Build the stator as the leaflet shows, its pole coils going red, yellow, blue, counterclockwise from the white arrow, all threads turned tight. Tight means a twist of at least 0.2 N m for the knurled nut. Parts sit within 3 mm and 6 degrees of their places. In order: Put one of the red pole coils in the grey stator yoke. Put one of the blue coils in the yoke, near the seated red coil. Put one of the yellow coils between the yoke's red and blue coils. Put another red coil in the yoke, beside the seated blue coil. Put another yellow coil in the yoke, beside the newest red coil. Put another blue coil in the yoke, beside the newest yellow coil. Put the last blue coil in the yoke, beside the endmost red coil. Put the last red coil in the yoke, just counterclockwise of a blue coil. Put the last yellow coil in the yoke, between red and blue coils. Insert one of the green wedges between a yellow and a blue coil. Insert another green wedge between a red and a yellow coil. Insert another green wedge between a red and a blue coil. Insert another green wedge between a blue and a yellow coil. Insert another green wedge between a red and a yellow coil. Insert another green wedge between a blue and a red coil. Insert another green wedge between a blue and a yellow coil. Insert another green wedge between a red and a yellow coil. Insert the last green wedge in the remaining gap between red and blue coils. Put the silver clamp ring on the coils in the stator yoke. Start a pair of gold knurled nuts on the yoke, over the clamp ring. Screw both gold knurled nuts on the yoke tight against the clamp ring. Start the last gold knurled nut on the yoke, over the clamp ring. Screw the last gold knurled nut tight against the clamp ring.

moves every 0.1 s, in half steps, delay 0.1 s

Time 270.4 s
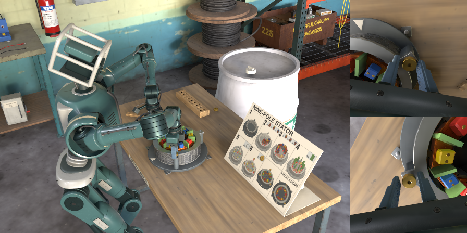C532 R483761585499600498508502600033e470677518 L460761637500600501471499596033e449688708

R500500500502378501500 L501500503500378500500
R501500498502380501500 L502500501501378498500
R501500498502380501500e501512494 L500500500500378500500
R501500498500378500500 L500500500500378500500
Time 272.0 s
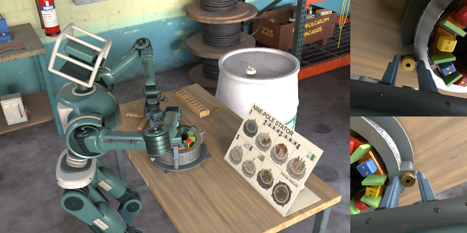C532 R483761585499600499527499404033e472690513 L460761637501600501560501420033e448679705

R500500500500428500500 L500500500501428498500
L500500500501472498500
R500500500500494500500
R500500500500508500500 L501500498500508500500
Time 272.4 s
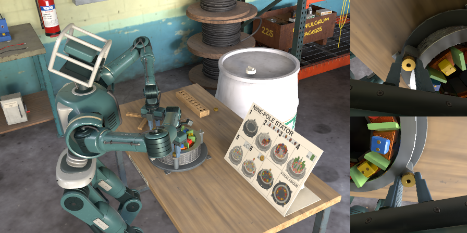C532 R483761585499600499573500431024e472692513 L460761637501600501593500463024e448678704

R500500500500548500500 L501500498500548500500
R500500500500594500500e500488504 L501500498499592502500e502510505
R500500500500616500500 L500500500499618502500
R501500498500620500500 L500500500499624502500
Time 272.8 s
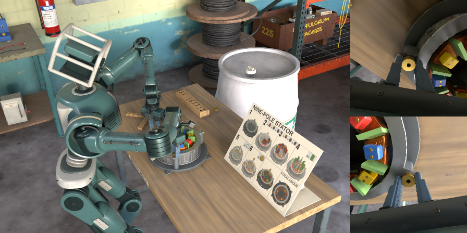C532 R483761585499600499547499412024e472691513 L460761637501600501576500436024e448679705

R501500498498622499500e498486503 L500500500500624500500e502512501
R501500498497622501500 L500500500500622500500
R500500496497622501500 L500500500500622500500
R500500496498622499500e498484503 L500500500499622502500e500510504
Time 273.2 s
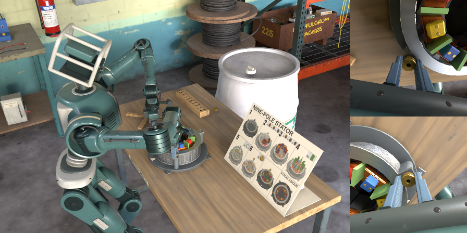C532 R483761586499600499463499407024e472689514 L460761637501600501499501400024e448681706

R500500496498622499500 L500500500499622502500
R498500495497622501500 L500500500500622500500
R498500495497622501500e497484505 L501500498500620500500e502510501
R498500495497622501500 L501500498500620500500
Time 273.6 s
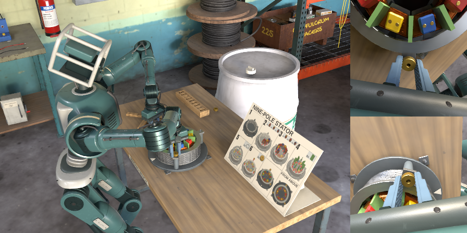C532 R483761586499600499405499469024e471686515 L460761637501600501422501437024e449684707

R496500495497622501500 L501500498500622500500
R496500495497622501500e496480507 L501500498500622500500e502508501
R496500495497622501500 L501500498500622500500
R493500496499620502500 L501500498500622500500
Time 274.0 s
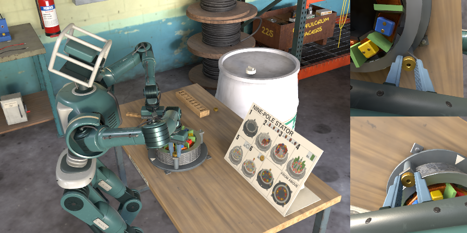C532 R484761586500600499415500553024e471683516 L460761637501600501402501518024e449686708

R493500496499620502500e497480510 L501500498502622501500e503506499
R492500498498622503500e496476511 L501500498502622501500
R492500498498622503500e496478511 L501500498500622500500
R492500498499622502500e496480511 L501500498499622502500
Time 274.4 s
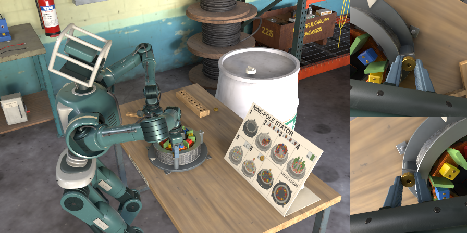C532 R484761585500600499486501599024e470679517 L460761637501600501451499587024e449688708

R493500501499620502500e496478511 L502500497500622500500
R493500501499620502500 L500500496500622500500
R493500501499622502500 L500500496498622499500e502506501
R492500502499614502500 L500500496497614501500
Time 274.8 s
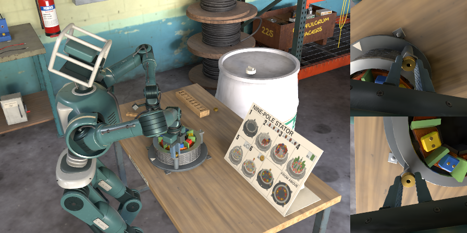C532 R484761585500600499567501575024e469675520 L460761637500600502535498594024e449690708

R494500503499572502500 L500500496497574501500
R494500503501528503500 L500500496498530499500
hold
hold
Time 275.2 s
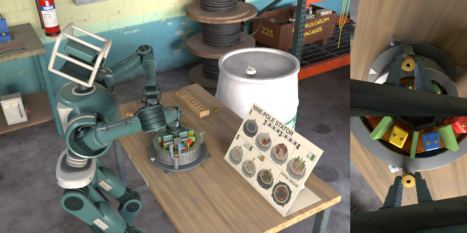C532 R484761585500600498596500529024e468672521 L460762637500600502579499562024e450690708

R494500503501498503510 L500500496498498499510
R494500503501498503509 L500500496498498499509
hold
L500500500500500500500
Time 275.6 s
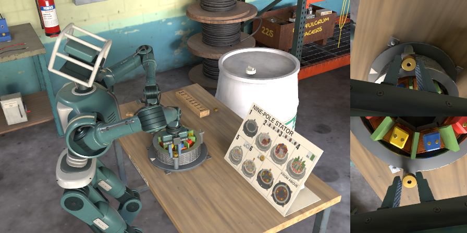C532 R483761585500600498596501529028e468672522 L460761637500600501579499562029e450690708

R500500500500492500500 L500500500500492500500
R500500500500452500500 L500500500500452500500
R501500498500408500500 L500500500500408500500e498490499
R501500498502384501500 L500500500500384500500
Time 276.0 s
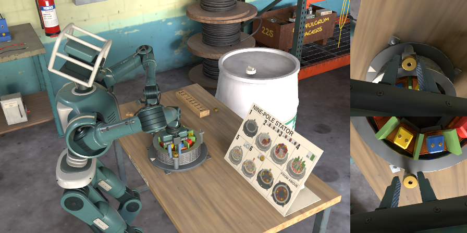C532 R483761586499600498591501541033e469673521 L460761637501600501570499571033e450690708

R501500498502380501500e502518488 L500500500500378500500
R500500500502378501500 L500500500500378500500
R500500500500378500500 L499500502500378500500e498488495
R500500500500378500500 L500500500501378498500
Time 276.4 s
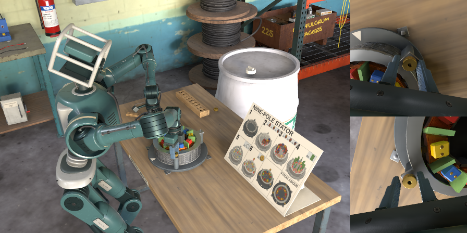C532 R483761585499600499529502596033e470677519 L460762637500600501493499600033e449689708

R499500497500378500500 L500500500501378498500
R501500498502380501500 L500500500500378500500
R501500498502378501500e502516492 L499500502500378500500e498490499
R500500500502378501500 L500500500500378500500
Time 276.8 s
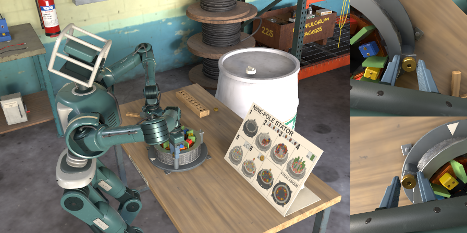C532 R483761585499600498445501584033e470681516 L460762637501600501419500558033e449687708

R500500500500378500500 L500500500500378500500e498486495
R502500501500380500500 L502500501500378500500
R503500499502378501500 L502498501500378500500
R500500500502378501500e501512494 L500500500500378500500e500490496
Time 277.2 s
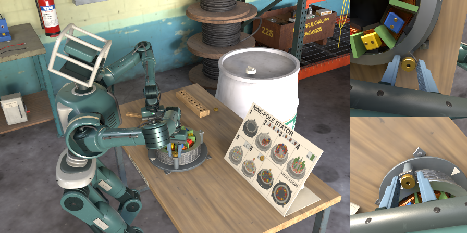C532 R483761585499600498401499512033e471685515 L460761637501600501403501475033e449685707

R500500500502380501500 L498500499500378500500
R500500500500380500500 L498500499500380500500
R502502501500378500500 L499500502500380500500e497490496
R500500500502378501500 L500500500500378500500
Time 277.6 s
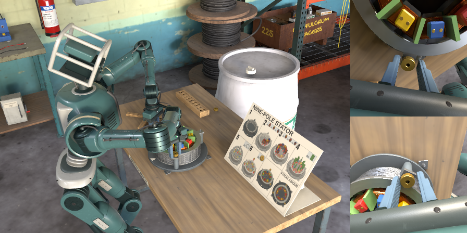C532 R483761585499600498427498432033e472688514 L460761637501600501457501410033e449683707

R500500500502378501500e499506497 L500500500500378500500e498482492
R500500500500378500500 L500500500500378500500
R499500502500378500500 L502500501501378498500
R499500502500380500500 L500500500500378500500
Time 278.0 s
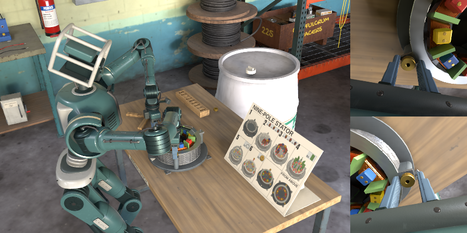C532 R483761585499600499506499400033e472690514 L460761637501600501541501409033e448680705

R500500500500388500467 L500500500500386500467e498486495
R500500500500426500500 L500500500500428500500
L500500500501472498500
hold
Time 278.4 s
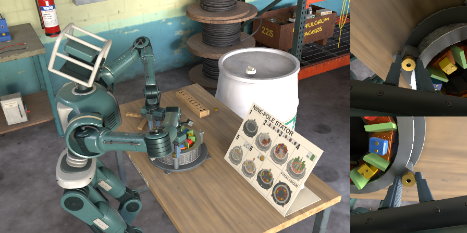C532 R483761585499600498571499430025e472692513 L460761637500600501592500461025e448678704

R500500500500508500500 L501500498500508500500
R500500500500546500500 L501500498500546500500
R500500500500586500500e498488503 L500500500500586500500
R500500500500608500500 L500500500499610502500
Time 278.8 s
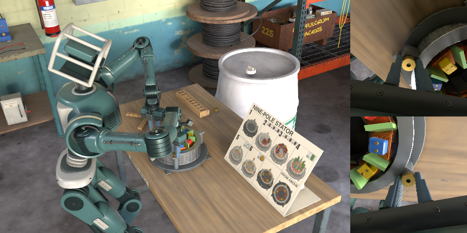C532 R483761585499600498564499423024e472692513 L460761637501600501588500452024e448678704

R500500500500614500500 L500500500499616502500e501510503
R501500498500614500500 L501500498499614502500
R501500498500614500500e498488503 L501500498500614500500
R502500497498614499500 L501500498500614500500
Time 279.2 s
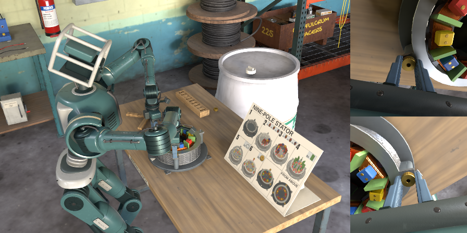C532 R483761586499600499500499400024e472690514 L460761637501600501536501407024e448681706

R502500497498614499500 L501500498500614500500e502508501
R500500496498614499500 L501500498499614502500
R500500496498614499500e498484503 L501500498499614502500
R500500496498614499500 L501500498500614500500
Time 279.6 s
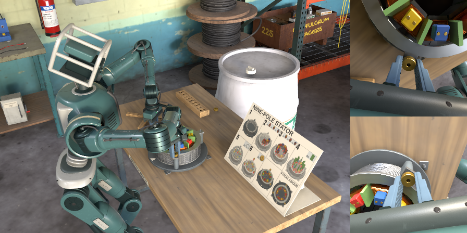C532 R483761586499600499421499439024e472687514 L460762637501600501448501415024e449683706

R498500495497614501500 L501500498500614500500
R498500495497614501500e497484505 L501500498500614500500e501508503
R497500494497614501500 L501500498499614502500
R497500494497614501500 L501500498499614502500
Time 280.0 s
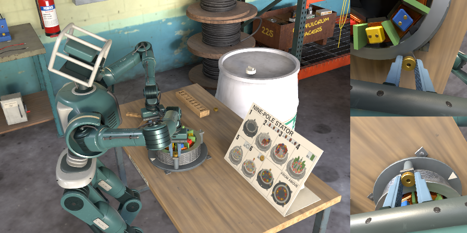C532 R484761586499600499401499516024e471685515 L460762637501600501402501480024e449685707

R494500494497614501500e496482507 L501500498499614502500e502506501
R494500494497614501500e495476509 L501500498500614500500
R493500496497614501500e497480510 L501500498500614500500
R493500496498614503500e497484510 L502500497500614500500
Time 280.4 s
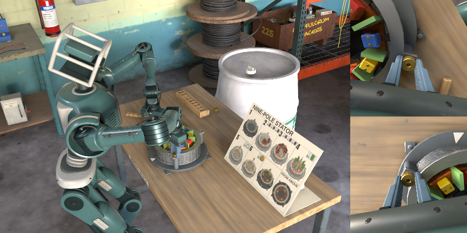C532 R484762586500600499445500583024e470681516 L460762637500600501418500557024e449687708

R492500498498614503500e497482510 L502500497500614500500
R492500498499614502500e496482511 L500500496500614500500
R491500500499610502500e498482512 L500500496500610500500
R493500501499594502500e498484512 L500500496500596500500
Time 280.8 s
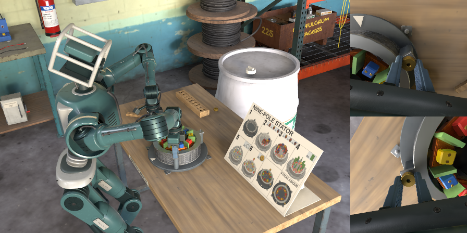C532 R484762585500600499523501597024e470678518 L460762637501600501486499599024e449688708

R493500501499576502500 L500500496500578500500
R492500502499558502500 L500500496499560502500
R492500502499544502500 L500500496500546500500
R494500503501526503500 L500500496500526500500
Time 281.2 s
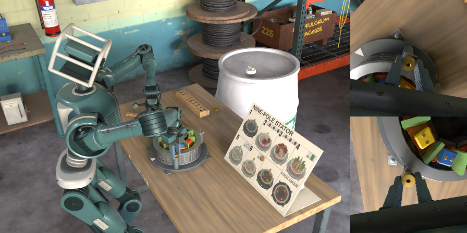C532 R484762585500600498572501569024e469675520 L460762637500600502542499591024e449690708

L499500497498512499500
hold
hold
R494500503501510503500 L498500499500510500500
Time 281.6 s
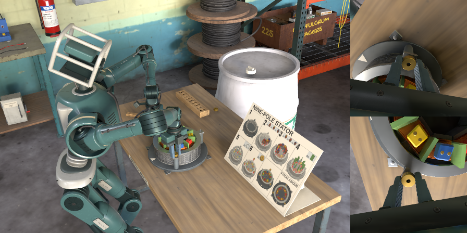C532 R484762585500600498579501561024e469674520 L460762637501600501552498585025e449690708

R494500503501518503500 L498500499500518500500
R494500503501516503500 L498500499499516502500
hold
hold
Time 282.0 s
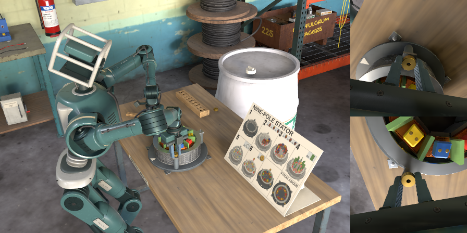C532 R484762585500600498584501555024e469674520 L460762637500600501559499581025e450690708

L498500499500516500500
L498500499500530500500e501496498
L498500499500524500500
hold
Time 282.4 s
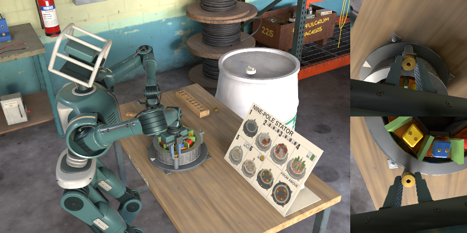C532 R484762585500600498584501554024e469674520 L460762637500600502567499574024e450690708

L498500499
hold
L498500499500504500500
L498500499500516500500
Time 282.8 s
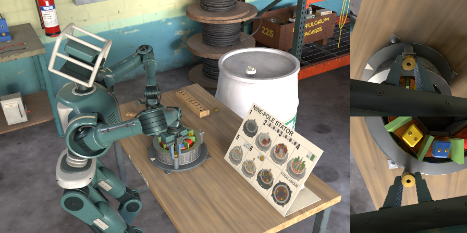C532 R484762585500600498584501554024e469674520 L460762637500600502570499572024e450690708

L498500499500528500500
L498500499498524499500
hold
hold
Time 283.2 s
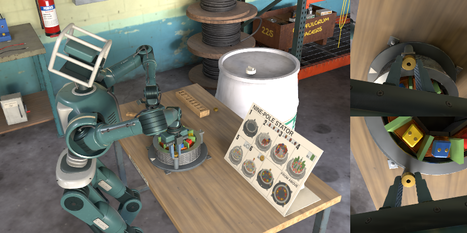C532 R484762585500600498584501554024e469674520 L460762637501600501579499562024e450690708

R500500500500500500500
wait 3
R500500500500500500510 L498500499500502500510
hold
hold
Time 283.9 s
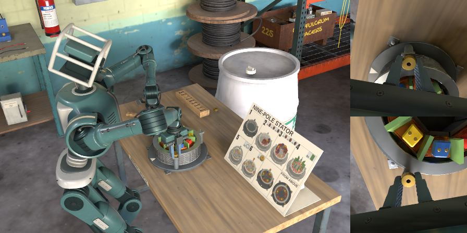C532 R484762585500600498584501554027e469674520 L460762637501600501579499561028e450691708

hold
hold
R497492501 L500490500
R495480502502500501500 L500478500
R496460503 L500460500499500502500
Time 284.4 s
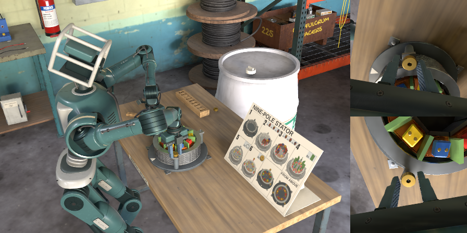C532 R484761585500600498584501554034e469674520 L460761637501600501579499561034e450690708

R499444502 L500444500
R502446501 L500446500
R500460500503500499500 L500462500
R500478500 L500480500
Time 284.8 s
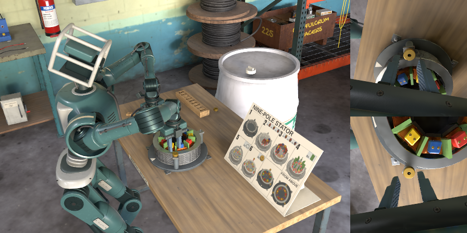C532 R483751586499600499584501554034e466670518 L460751637500600500580500561034e447686709

R500492500500500500500
hold
hold
hold
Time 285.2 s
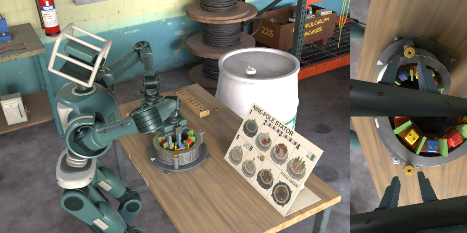C532 R483749586500600500584500554034e465669517 L460749637500600500579500561034e447685709

hold
B500500498
B499499491
B498499479
B497498465
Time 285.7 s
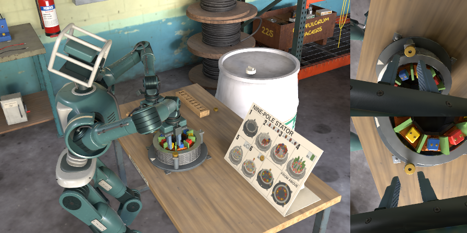C532 R483749585500600500585500553034e464669516 L460749636500600500580500560034e448685709

B496497453
B496496443
B495496434
B494496427
